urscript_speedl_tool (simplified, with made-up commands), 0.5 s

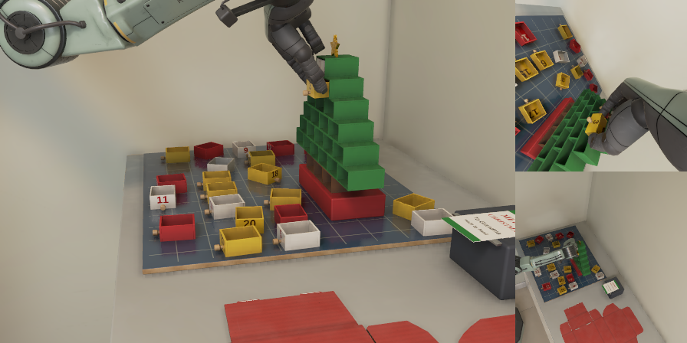R 90 132 885, 51 86 9, -18 0 98, 24, tips 20 25 148, 20 83 150, 8 54 75, -13 52 67. Base. Camera 363, 0 31 95, 100 1 0

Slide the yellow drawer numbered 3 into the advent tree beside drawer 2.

speedl(in_tool([-0.004, 0.001, 0.000, -0.02, 0.02, 0.01]), a=5)
rq_move(236)
set_thumb([-0.001, -0.005, 0.002])
set_index([0.000, 0.006, 0.001])
set_middle([0.000, 0.000, 0.000])
set_ring([0.000, 0.000, 0.000])
set_base([0.000, 0.000, 0.000])
